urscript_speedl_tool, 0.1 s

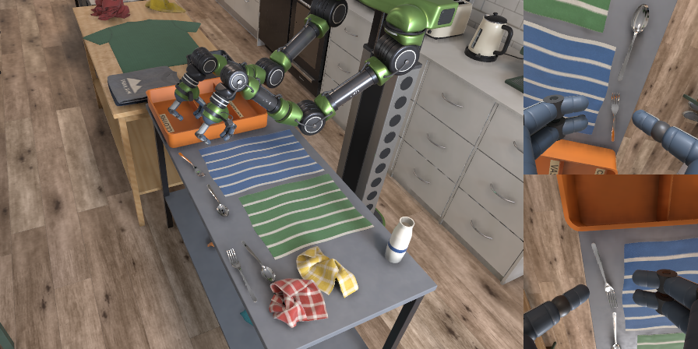R -229 911 1359, 0 100 0, 89 0 46, 43, tips 0 -30 130, 12 30 132, -12 30 132. L -110 880 1179, 0 100 -1, -81 0 -58, 44, tips 0 31 131, 12 -31 132, -12 -31 132. Base. Camera 1083, 4 65 76, 100 -5 0

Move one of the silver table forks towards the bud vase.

speedl(in_tool([-0.071, -0.029, 0.034, -0.02, 0.04, -0.17]), a=5) # right
rq_move(173) # right
set_thumb([0.000, 0.030, -0.014]) # right
set_index([0.000, -0.021, -0.010]) # right
set_middle([0.000, -0.021, -0.010]) # right
speedl(in_tool([0.000, 0.000, 0.000, 0.00, 0.00, 0.00]), a=5) # left
rq_move(174) # left
set_thumb([0.000, -0.009, -0.013]) # left
set_index([0.000, 0.010, -0.007]) # left
set_middle([0.000, 0.010, -0.007]) # left
set_base([0.000, 0.000, 0.00])
